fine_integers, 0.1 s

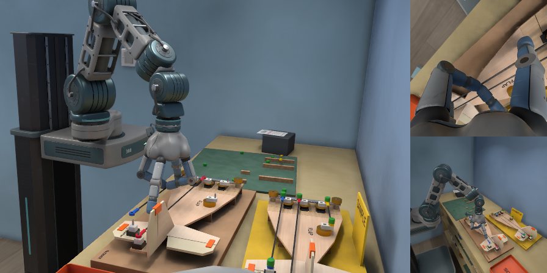R 443 -286 879, 0 -2 -100, 99 14 0, 0, tips 0 -7 128, 107 0 151, 0 8 128, -106 0 152. Base. Camera 848 -1126 1254, -34 91 -24, 93 35 4
44302,-28570,87919,20494,23644,-267,0,0,-739,12756,10694,0,15116,0,801,12754,-10628,0,15159,0,0,0

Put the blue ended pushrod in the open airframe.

44352,-28588,87759,20502,23638,-267,0,0,-558,12597,10635,0,15152,0,558,12523,-10565,0,15196,3,0,-3
